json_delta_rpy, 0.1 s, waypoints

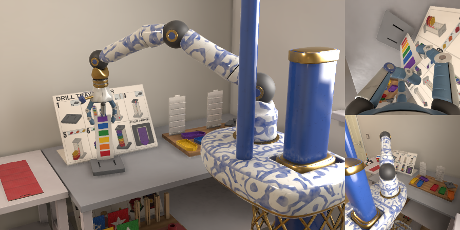R 527 386 189, 6 -2 -100, 97 -24 6, 62, tips 0 29 102, 39 19 148, -39 19 148. Base. Camera -951 909 688, 83 -47 -29, -50 -87 -2

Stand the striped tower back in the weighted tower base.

{"arm": {"position": {"x": 0.2, "y": -0.2, "z": -13.7}, "rotation": {"roll": 0.1, "pitch": 0.4, "yaw": 0.0}, "grip": 0.33, "thumb": {"thumb_x": 0.0, "thumb_y": -2.9, "thumb_z": 5.6}, "index": {"index_x": -14.3, "index_y": -3.6, "index_z": -1.9}, "middle": {"middle_x": 14.5, "middle_y": -3.9, "middle_z": -1.9}}, "base": {"forward": -0.1, "left": 0.3, "turn_left": 0.0}}
